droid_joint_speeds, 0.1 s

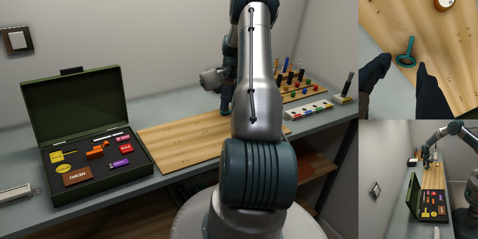R joints 31 52 80 2 53 -74, 572 -318 915, -7 7 -99, -66 74 10, 60. Torso joints 244. Base. Camera -265 309 1572, 73 -37 -57, -44 -90 2

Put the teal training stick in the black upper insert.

[0.00, 0.08, 0.01, 0.00, -0.09, 0.00, 0.33, 0.000, 0.000, 0.000, 0.00]
